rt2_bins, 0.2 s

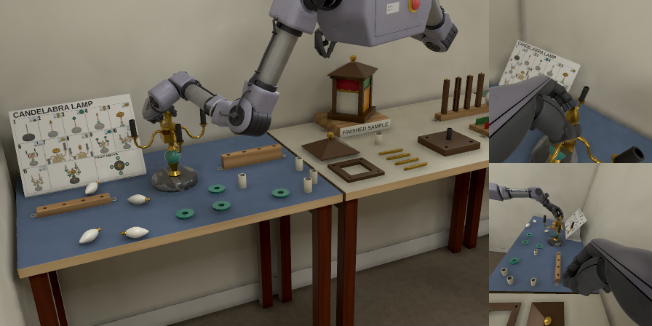R 395 -256 376, -21 25 -94, 66 75 5, 0, tips 15 41 124, 21 51 125, 5 49 125, -12 41 60, -27 39 55. L 588 306 255, 30 -70 -65, -92 -39 0, 33, tips 15 -23 124, 23 -71 125, 5 -71 126, -12 -41 58, -28 -40 53. Base. Camera -943 1234 831, 71 -58 -40, -65 -76 -5

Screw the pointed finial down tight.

0 128 128 128 128 128 128 255 128 128 128 128 128 128 128 128 128 128 128 128 128 128 128 128 128 129 151 137 140 165 128 128 128 128 128 128 128 128 128 128 128 131 128 128 129 128 128 128
